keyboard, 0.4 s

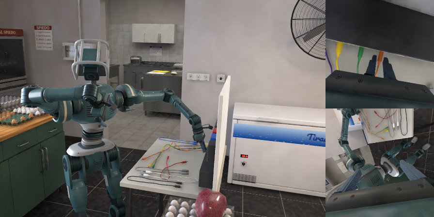R -256 359 1317, 18 62 76, -18 78 -60, 110. L 291 711 1753, 34 94 -9, -26 0 -96, 19. Base. Camera 771, 1 24 97, 100 -2 0

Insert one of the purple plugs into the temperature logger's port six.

L> a3 r10 w4 z3
